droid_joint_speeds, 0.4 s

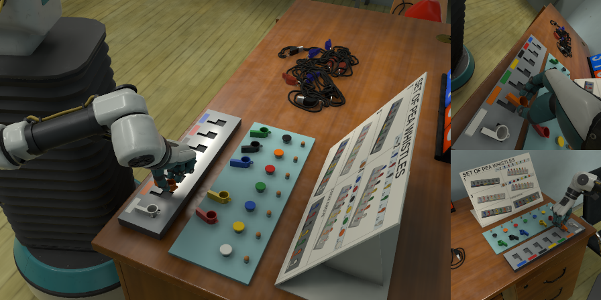R joints 9 57 108 89 -82 -54, 413 -356 61, 0 -1 -100, 33 94 -1, 17, tips 15 32 124, 24 64 125, 6 64 125, -10 42 57, -22 41 52. Torso joints 282. Camera 570 -971 701, -5 75 -66, 100 7 0

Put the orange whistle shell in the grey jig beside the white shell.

[-0.06, 0.02, -0.02, 0.05, 0.00, -0.15, 0.98, 0.000, 0.000, 0.000, 0.000, 0.000, 0.000, 0.000, 0.000, 0.000, 0.000, 0.000, 0.000, 0.000, 0.000, 0.000, 0.000]
